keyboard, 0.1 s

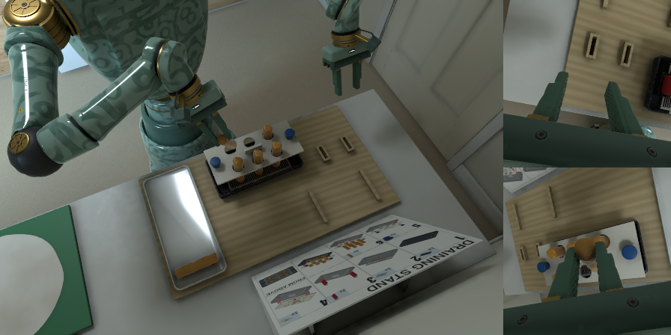R -87 663 409, 44 85 -30, -87 32 -37, 20. L 237 731 602, 18 89 -41, -92 0 -40, 44. Base. Camera 912, -2 89 45, 100 3 0

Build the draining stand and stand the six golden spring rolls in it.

R> d10 f1 w15 k4 q4 j1 x1
